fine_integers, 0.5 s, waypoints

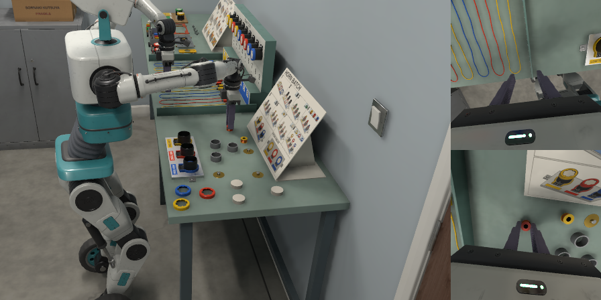R 548 -18 26, 0 0 -100, -14 -99 0, 26. L 330 194 131, 0 0 -100, -13 -99 0, 60. Base. Camera -80 -1683 937, 30 81 -50, 95 -32 5
54845,-1828,2601,-31329,2168,-9,2626,33023,19442,13131,-31339,2044,54,6022,0,0,0

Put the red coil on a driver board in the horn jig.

52126,-3838,8331,-31331,2169,-25,0,33021,19442,13132,-31339,2044,53,6022,0,0,0
